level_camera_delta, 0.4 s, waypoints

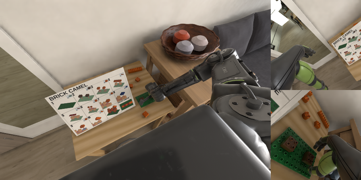R 117 678 399, 28 95 15, -44 -1 90, 53, tips 15 12 124, 23 80 125, 6 80 125, -10 40 61, -22 39 56. L -406 209 7, 0 100 0, 44 0 -90, 96, tips 15 12 123, 21 -106 124, 4 -106 125, -13 -107 122, -28 -104 102. Base. Head -26 58. Camera 1425, 0 85 53, 100 0 0

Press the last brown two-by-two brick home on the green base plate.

R504489498507497530499t500500500i500501500m501500500r500500503l500500504 L501500500
